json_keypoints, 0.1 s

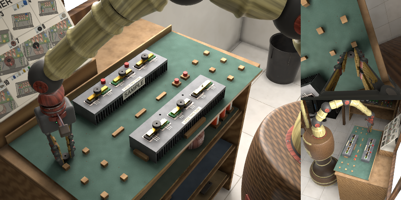R 655 -272 37, 0 0 -100, 97 24 0, 23. Base. Camera 616 502 890, -20 -72 -67, -96 28 -2
{"arm": {"points": [654.6, -271.2, 157.1, 634.1, -276.6, 37.1, 675.7, -266.5, 37.1]}, "base": [0.0, 0.0, 0.000]}

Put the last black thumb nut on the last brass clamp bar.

{"arm": {"points": [654.1, -270.8, 164.0, 644.8, -273.7, 43.9, 664.2, -269.0, 44.0]}}
